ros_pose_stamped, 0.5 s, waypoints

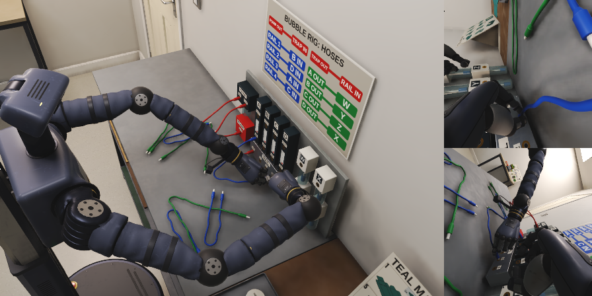R 654 -296 151, 46 39 -80, -20 92 34, 12, tips 17 28 107, 17 66 108, 7 44 74, -10 40 66, -21 39 59. L 698 -166 40, 73 -10 -68, 14 99 0, 0, tips 15 -37 125, 16 -56 126, 7 -44 68, -10 -40 60, -21 -40 54. Base. Camera 48 -873 1157, 39 59 -71, 84 -55 0
right_pose: {position: {x: 0.6543, y: -0.2959, z: 0.1509}, orientation: {x: -0.053, y: 0.947, z: 0.193, w: 0.251}}
right_gripper: {position: 0.0118}
right_thumb: {thumb_x: 0.0170, thumb_y: 0.0282, thumb_z: 0.1066}
right_index: {index_x: 0.0173, index_y: 0.0662, index_z: 0.1080}
right_middle: {middle_x: 0.0066, middle_y: 0.0439, middle_z: 0.0737}
right_ring: {ring_x: -0.0101, ring_y: 0.0400, ring_z: 0.0661}
right_little: {little_x: -0.0212, little_y: 0.0395, little_z: 0.0592}
left_pose: {position: {x: 0.6983, y: -0.1662, z: 0.0403}, orientation: {x: 0.065, y: 0.914, z: -0.026, w: 0.399}}
left_gripper: {position: 0.0000}
left_thumb: {thumb_x: 0.0155, thumb_y: -0.0370, thumb_z: 0.1246}
left_index: {index_x: 0.0164, index_y: -0.0558, index_z: 0.1262}
left_middle: {middle_x: 0.0067, middle_y: -0.0440, middle_z: 0.0682}
left_ring: {ring_x: -0.0096, ring_y: -0.0401, ring_z: 0.0600}
left_little: {little_x: -0.0210, little_y: -0.0398, little_z: 0.0543}
base: {forward: 0.0000, left: 0.0000, turn_left: 0.000}

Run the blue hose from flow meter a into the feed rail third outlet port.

right_pose: {position: {x: 0.6546, y: -0.2957, z: 0.1508}, orientation: {x: -0.053, y: 0.947, z: 0.193, w: 0.251}}
right_gripper: {position: 0.0122}
right_thumb: {thumb_x: 0.0170, thumb_y: 0.0282, thumb_z: 0.1067}
right_index: {index_x: 0.0173, index_y: 0.0663, index_z: 0.1081}
right_middle: {middle_x: 0.0066, middle_y: 0.0439, middle_z: 0.0733}
right_ring: {ring_x: -0.0102, ring_y: 0.0400, ring_z: 0.0659}
right_little: {little_x: -0.0215, little_y: 0.0399, little_z: 0.0589}
left_pose: {position: {x: 0.7029, y: -0.1649, z: 0.0399}, orientation: {x: 0.065, y: 0.914, z: -0.025, w: 0.399}}
left_thumb: {thumb_x: 0.0199, thumb_y: -0.0746, thumb_z: 0.1040}
left_index: {index_x: 0.0239, index_y: -0.0172, index_z: 0.1032}
left_middle: {middle_x: 0.0067, middle_y: -0.0440, middle_z: 0.0652}
left_ring: {ring_x: -0.0106, ring_y: -0.0426, ring_z: 0.0575}
left_little: {little_x: -0.0211, little_y: -0.0408, little_z: 0.0519}
